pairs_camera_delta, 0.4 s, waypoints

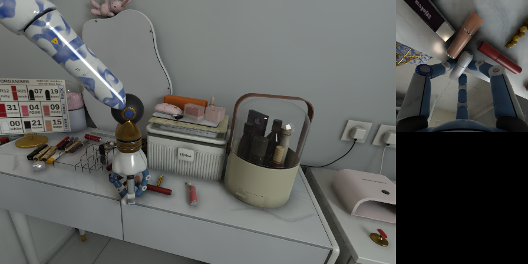R -188 178 579, -9 92 38, 97 17 -17, 27, tips 0 -23 147, 16 11 146, -17 12 146. Base. Camera 419, 9 -92 -39

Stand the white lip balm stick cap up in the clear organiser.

position x=+0 y=+0 z=+0 grip=+20 thumb thumb_x=+0 thumb_y=-11 thumb_z=-1 index index_x=+10 index_y=+4 index_z=+0 middle middle_x=-9 middle_y=+4 middle_z=+0 | base forward=+0 left=+0 turn_left=+0.0
